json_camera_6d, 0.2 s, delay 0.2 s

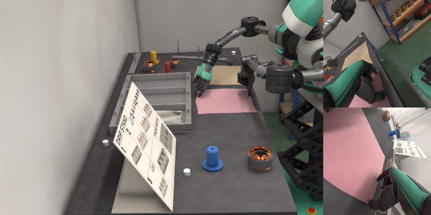R 189 -80 1917, -38 80 47, -10 47 -88, 39, tips 14 10 125, 15 85 125, 6 44 74, -10 40 66, -22 39 59. L 424 -83 1884, 7 88 47, -10 48 -87, 36, tips 15 -13 124, 15 -85 126, 6 -43 74, -10 -40 66, -21 -39 60. Base. Camera 845, -7 -88 -46
{"right": {"position": [0.189, -0.080, 1.917], "rotation": [0.921, 0.377, 0.095, -0.100, 0.467, -0.878], "gripper": 0.039, "thumb": [0.014, 0.010, 0.125], "index": [0.015, 0.085, 0.125], "middle": [0.006, 0.044, 0.074], "ring": [-0.010, 0.040, 0.066], "little": [-0.022, 0.039, 0.059]}, "left": {"position": [0.424, -0.083, 1.884], "rotation": [0.992, -0.014, -0.125, -0.103, 0.476, -0.873], "gripper": 0.036, "thumb": [0.015, -0.013, 0.124], "index": [0.015, -0.085, 0.126], "middle": [0.006, -0.043, 0.074], "ring": [-0.010, -0.040, 0.066], "little": [-0.021, -0.039, 0.060]}, "base": [0.000, 0.000, 0.000]}

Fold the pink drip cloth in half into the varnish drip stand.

{"right": {"position": [0.188, -0.074, 1.921], "rotation": [0.925, 0.369, 0.093, -0.100, 0.470, -0.877], "gripper": 0.004, "thumb": [0.017, 0.034, 0.121], "index": [0.017, 0.059, 0.122], "middle": [0.006, 0.044, 0.070], "ring": [-0.009, 0.040, 0.062], "little": [-0.021, 0.039, 0.056]}, "left": {"position": [0.423, -0.078, 1.885], "rotation": [0.992, -0.019, -0.127, -0.103, 0.477, -0.873], "gripper": 0.004, "thumb": [0.017, -0.036, 0.121], "index": [0.017, -0.063, 0.123], "middle": [0.006, -0.043, 0.071], "ring": [-0.010, -0.040, 0.063], "little": [-0.021, -0.039, 0.057]}, "base": [0.000, 0.000, 0.000]}
